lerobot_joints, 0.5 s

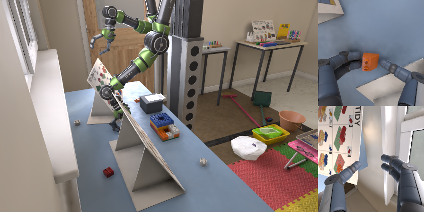R joints -7 -22 137 5 -109 7, 410 -170 342, 70 9 -70, 71 -3 70, 46, tips 0 -32 146, 12 31 147, -12 32 147. L joints 1 10 48 -24 -90 -32, 395 268 0, 0 0 -100, -78 63 0, 37, tips 0 26 128, 12 -28 130, -12 -27 130. Torso joints 800. Base. Camera 629 1199 660, -38 -80 -47, -91 42 1
{"right_j1.pos": -7.4, "right_j2.pos": -21.6, "right_j3.pos": 136.5, "right_j4.pos": 4.6, "right_j5.pos": -109.4, "right_j6.pos": 6.7, "right_grip.pos": 37, "right_thumb_x.pos": 0.0, "right_thumb_y.pos": -31.8, "right_thumb_z.pos": 145.6, "right_index_x.pos": 11.5, "right_index_y.pos": 31.1, "right_index_z.pos": 146.9, "right_middle_x.pos": -11.5, "right_middle_y.pos": 31.6, "right_middle_z.pos": 146.9, "left_j1.pos": 0.5, "left_j2.pos": 9.8, "left_j3.pos": 47.6, "left_j4.pos": -24.1, "left_j5.pos": -90.2, "left_j6.pos": -32.4, "left_grip.pos": 29, "left_thumb_x.pos": 0.0, "left_thumb_y.pos": 26.4, "left_thumb_z.pos": 128.2, "left_index_x.pos": 11.5, "left_index_y.pos": -28.0, "left_index_z.pos": 130.0, "left_middle_x.pos": -11.5, "left_middle_y.pos": -27.1, "left_middle_z.pos": 130.1, "t1.pos": 800.3, "forward.pos": 0.0, "left.pos": 0.0, "turn_left.pos": 0.0}

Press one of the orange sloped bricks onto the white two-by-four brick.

{"right_j1.pos": -7.4, "right_j2.pos": -21.4, "right_j3.pos": 136.4, "right_j4.pos": 4.6, "right_j5.pos": -109.5, "right_j6.pos": 6.7, "right_grip.pos": 37, "right_thumb_x.pos": 0.0, "right_thumb_y.pos": -32.0, "right_thumb_z.pos": 145.6, "right_index_x.pos": 11.5, "right_index_y.pos": 31.6, "right_index_z.pos": 146.9, "right_middle_x.pos": -11.5, "right_middle_y.pos": 31.3, "right_middle_z.pos": 146.9, "left_j1.pos": 0.6, "left_j2.pos": 9.9, "left_j3.pos": 47.2, "left_j4.pos": -24.1, "left_j5.pos": -89.8, "left_j6.pos": -32.4, "left_grip.pos": 20, "left_thumb_x.pos": 0.0, "left_thumb_y.pos": 22.4, "left_thumb_z.pos": 129.0, "left_index_x.pos": 11.5, "left_index_y.pos": -19.7, "left_index_z.pos": 130.7, "left_middle_x.pos": -11.5, "left_middle_y.pos": -18.9, "left_middle_z.pos": 130.8, "t1.pos": 800.0, "forward.pos": 0.0, "left.pos": 0.1, "turn_left.pos": 0.0}
